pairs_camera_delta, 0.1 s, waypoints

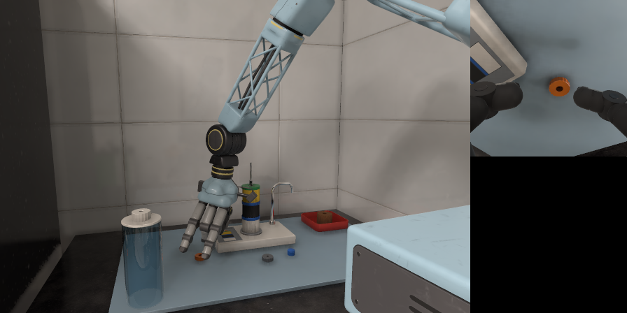R -58 226 867, -12 98 18, -33 13 -93, 50, tips 0 -38 159, 30 125 157, 0 35 161, -30 125 157. Camera 415, -1 -99 -13

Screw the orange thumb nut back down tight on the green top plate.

position x=-29 y=+15 z=-1 rotation rx=-1.9 ry=-9.7 rz=-8.4 grip=+1 thumb thumb_x=+0 thumb_y=+0 thumb_z=+0 index index_x=+0 index_y=+0 index_z=+0 middle middle_x=+0 middle_y=+1 middle_z=+1 ring ring_x=+0 ring_y=-1 ring_z=+0
